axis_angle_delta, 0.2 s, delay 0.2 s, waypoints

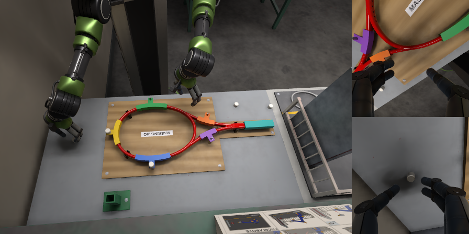R 282 -447 47, 14 -10 -98, 56 83 0, 41, tips 0 -29 145, 12 29 147, -12 29 146. L 325 60 115, 16 8 -98, -91 -36 -18, 63, tips 0 41 145, 12 -39 147, -12 -39 147. Base. Camera 731 -178 825, -42 19 -89, 38 92 2

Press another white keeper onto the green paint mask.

right position: 0.2 -0.1 -3.6; rotation: 0.79 0.61 -0.11 0.3; gripper: 2.9; thumb: 0.0 0.7 0.0; index: 0.0 -0.7 0.0; middle: 0.0 -0.6 0.0
left position: 0.0 0.0 0.0; rotation: -0.12 -0.23 -0.97 0.5; gripper: 6.4; thumb: 0.0 0.1 0.0; index: 0.0 0.0 0.0; middle: 0.0 0.0 0.0
base: 0.0 0.0 0.0
